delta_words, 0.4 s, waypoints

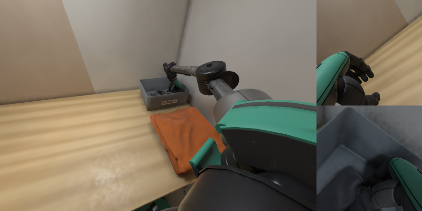R 139 452 701, -23 97 2, 91 21 36, 0, tips 28 42 123, 20 56 127, 4 46 124, -13 47 121, -28 49 109. L -533 280 56, -12 94 33, 29 35 -89, 31, tips 15 -24 124, 21 -69 125, 4 -69 125, -13 -70 122, -28 -72 109. Base. Head -43 35. Camera 506, 6 65 76, 100 -8 0

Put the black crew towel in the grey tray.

R right 9 down 13 away 4 tipaway 0 open 1t493538476i499471486m501490493r500500500l500501500 L right 0 open 1t500500500i500500500m500500500r500500500 B500500500
